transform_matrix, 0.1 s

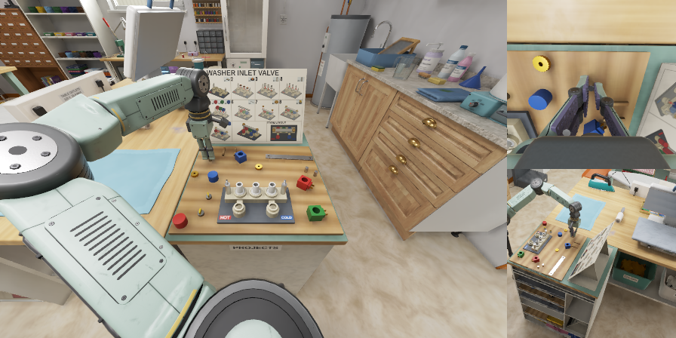R 738 165 47, 0 0 -100, 100 0 0, 10. Base. Head 0 43. Camera 239 0 434, 73 0 -68, 0 -100 0
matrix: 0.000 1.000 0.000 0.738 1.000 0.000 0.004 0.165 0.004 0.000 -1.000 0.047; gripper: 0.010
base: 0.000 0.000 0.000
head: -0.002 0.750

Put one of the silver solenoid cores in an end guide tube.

gripper: 0.008
head: -0.003 0.750
